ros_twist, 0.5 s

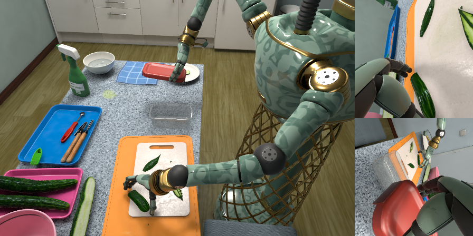R 361 -265 893, 45 -9 -89, 31 95 6, 81, tips 13 -19 99, 17 89 104, 3 87 106. L 561 181 767, 37 16 -91, -50 86 -5, 81, tips 12 17 100, 18 -95 101, 3 -96 102. Camera 546 622 1466, -16 -73 -67, -98 22 0

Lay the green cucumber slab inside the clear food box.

right_twist: {linear: {x: 0.000, y: 0.000, z: 0.000}, angular: {x: 0.00, y: 0.00, z: 0.00}}
right_gripper: {position: 0.080}
right_thumb: {thumb_x: 0.000, thumb_y: 0.000, thumb_z: 0.000}
right_index: {index_x: 0.000, index_y: 0.000, index_z: 0.000}
right_middle: {middle_x: 0.000, middle_y: 0.000, middle_z: 0.000}
left_twist: {linear: {x: 0.001, y: -0.001, z: 0.007}, angular: {x: 0.00, y: 0.00, z: 0.00}}
left_gripper: {position: 0.081}
left_thumb: {thumb_x: -0.001, thumb_y: -0.004, thumb_z: 0.002}
left_index: {index_x: 0.000, index_y: 0.004, index_z: 0.003}
left_middle: {middle_x: 0.000, middle_y: 0.002, middle_z: 0.002}
